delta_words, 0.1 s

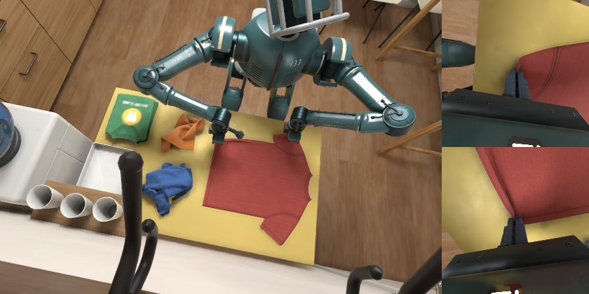R 52 1022 391, 0 100 -1, -17 -1 -98, 4. L 383 1021 404, 17 98 -2, -17 1 -98, 3. Base. Camera 1796, 6 94 33, 100 -6 0

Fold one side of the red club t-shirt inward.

R left 1 down 2 near 2 tipaway 0 close 1 L down 2 near 3 tipaway 0 close 1 B500500500
